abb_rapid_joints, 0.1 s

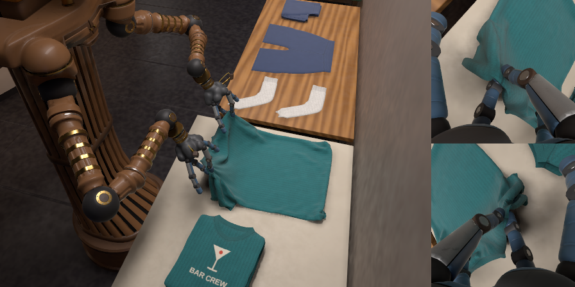R joints 52 71 -108 138 28 -92 -92, 590 -136 974, 59 -1 -81, -81 1 -59, 0, tips 0 -8 182, 116 0 177, 7 6 182, -116 0 177. L joints 68 69 -108 140 29 -85 -107, 592 220 976, 58 -1 -81, 81 -1 58, 0, tips 0 8 181, 116 0 177, 1 -9 183, -116 0 177. Torso joints 383. Base. Camera 888 -1068 2131, -19 67 -72, 96 28 0
T_ROB_R: MoveAbsJ [51.6,71.1,-107.7,137.6,28.4,-91.8,-92.1], vmax, fine, tool0;
T_ROB_R: g_MoveTo 0.0;
T_ROB_R: Set_thumb [0.0,-7.6,181.9];
T_ROB_R: Set_index [115.7,0.1,176.9];
T_ROB_R: Set_middle [6.9,5.6,181.7];
T_ROB_R: Set_ring [-115.6,0.0,177.2];
T_ROB_L: MoveAbsJ [67.6,69.0,-107.7,139.6,28.8,-84.6,-106.7], vmax, fine, tool0;
T_ROB_L: g_MoveTo 0.0;
T_ROB_L: Set_thumb [0.0,7.6,181.0];
T_ROB_L: Set_index [115.6,-0.2,177.1];
T_ROB_L: Set_middle [1.0,-8.8,183.3];
T_ROB_L: Set_ring [-115.7,0.0,177.4];
Set_torso [382.9];
Set_base [0.0,0.0,0.0];

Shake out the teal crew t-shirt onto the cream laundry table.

T_ROB_R: MoveAbsJ [51.5,70.8,-108.2,137.7,27.8,-92.0,-91.8], vmax, fine, tool0;
T_ROB_R: Set_thumb [0.0,25.3,159.4];
T_ROB_R: Set_index [116.3,0.0,176.4];
T_ROB_R: Set_middle [0.1,-38.6,149.5];
T_ROB_R: Set_ring [-115.9,0.0,176.6];
T_ROB_L: MoveAbsJ [68.1,68.8,-108.5,140.0,28.1,-84.5,-106.6], vmax, fine, tool0;
T_ROB_L: Set_thumb [0.0,-23.3,159.7];
T_ROB_L: Set_index [115.8,-0.2,176.4];
T_ROB_L: Set_middle [0.2,37.1,149.6];
T_ROB_L: Set_ring [-116.1,0.0,177.2];
Set_base [0.0,0.1,0.0];
